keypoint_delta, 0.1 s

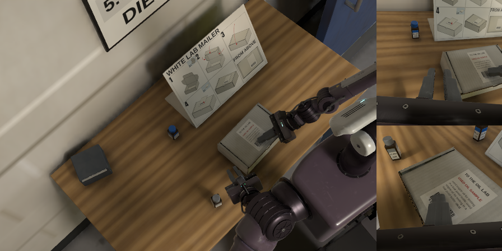R 138 1602 617, -78 58 -26, -31 0 95, 0. L 25 1510 465, -35 54 76, 89 -6 45, 14. Base. Camera 2488, -8 92 39, 100 9 0

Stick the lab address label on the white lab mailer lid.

R501505500501503501501503501 L489495498503506496502502498 B500500500
